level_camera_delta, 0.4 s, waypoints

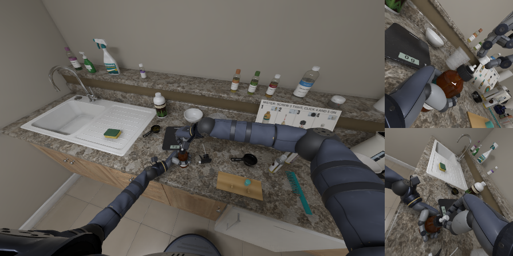R -50 516 396, -7 100 4, -78 -8 62, 3, tips 16 34 124, 16 58 125, 7 45 62, -10 43 56, -22 42 51. L -18 637 398, 99 11 -4, -3 -5 -100, 19, tips 16 -21 123, 21 -58 124, 4 -52 124, -12 -60 121, -27 -74 109. Base. Head 8 45. Camera 1617, 0 71 71, 100 0 0

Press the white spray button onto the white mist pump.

R500500500500500500497t500511497i501491497m500500500r500500500l500500500 L501501500500500500485t500490499i499507499m500500500r500500500l500501500 B500500500 E500500
